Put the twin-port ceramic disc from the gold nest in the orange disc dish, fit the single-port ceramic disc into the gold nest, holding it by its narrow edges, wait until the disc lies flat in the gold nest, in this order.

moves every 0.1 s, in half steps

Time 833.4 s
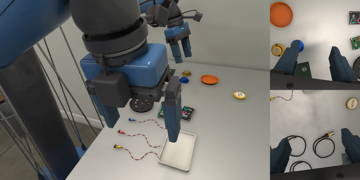C535 R496555305513599505591490459094e418523325 L539586423527593476433500426056e445526425

L508530578488470484500
L509530579488468484500
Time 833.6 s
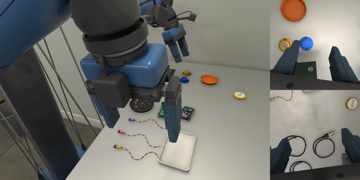C535 R496555305513599505591491459094e418523325 L540589432535590475442500418056e443526424

L508530581490470485500
L509530577494474487500
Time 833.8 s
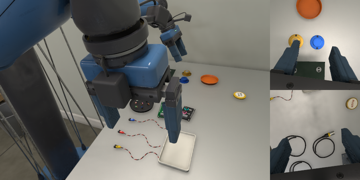C535 R496555304513599505591491459094e418523325 L540591438541588475450499414056e443526423

L510530566495478488500
L511526545498484492500
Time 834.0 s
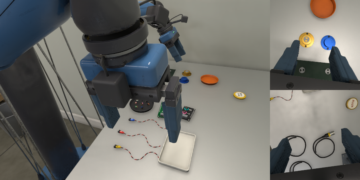C535 R496555305513599505591491459094e418523325 L542596447548585478459499409056e445526423

L510520527499490495500
L506512513499494497500
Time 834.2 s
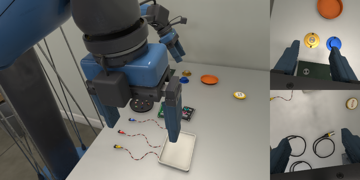C535 R497555305513599505591491459094e418523325 L543598450550584478461499408056e446526424

hold
hold
hold
